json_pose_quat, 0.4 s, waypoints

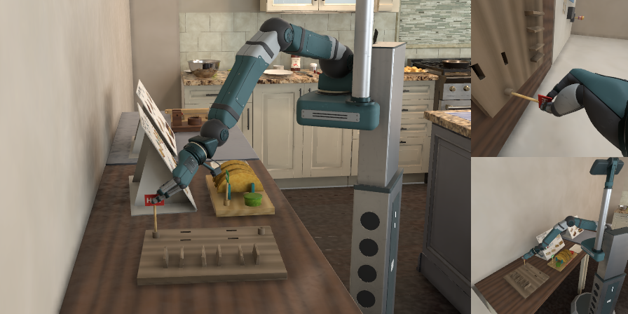R 324 730 123, 69 37 -62, -47 88 0, 0, tips 15 39 124, 16 53 126, 7 43 71. Base. Camera -438 1972 597, 39 -89 -25, -92 -40 -1
{"arm": {"position": [0.324, 0.730, 0.123], "rotation": [0.424, -0.217, 0.873, 0.107], "gripper": 0.000, "thumb": [0.015, 0.039, 0.124], "index": [0.016, 0.053, 0.126], "middle": [0.007, 0.043, 0.071]}, "base": [0.000, 0.000, 0.000]}

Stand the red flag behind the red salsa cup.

{"arm": {"position": [0.322, 0.702, 0.160], "rotation": [0.424, -0.214, 0.874, 0.105], "thumb": [0.015, 0.042, 0.124], "index": [0.017, 0.050, 0.125]}}
